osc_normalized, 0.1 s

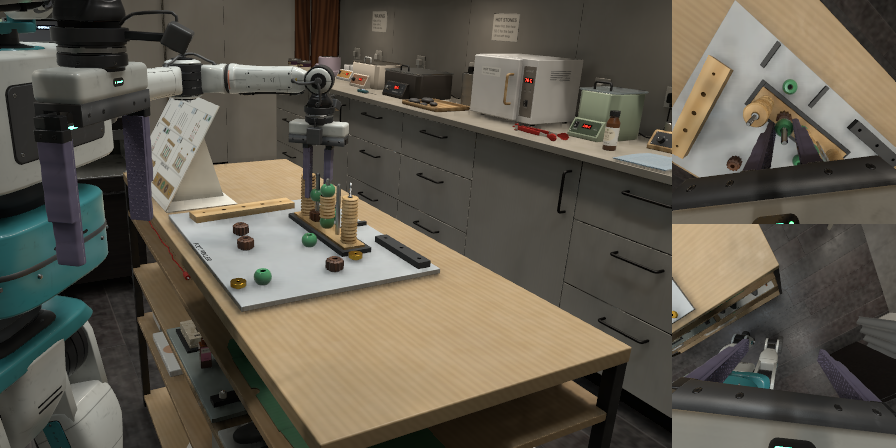R 318 -195 274, 0 0 -100, 0 -100 0, 128. L 373 599 97, 0 0 -100, 100 -8 0, 32. Base. Camera 655 -749 493, -16 93 -32, 98 18 3

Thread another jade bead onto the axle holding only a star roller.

[0.000, 0.000, 0.000, 0.000, 0.000, 0.000, -1.00, -0.006, 0.001, -0.036, 0.000, 0.000, 0.000, 1.00, 0.000, 0.000, 0.000]
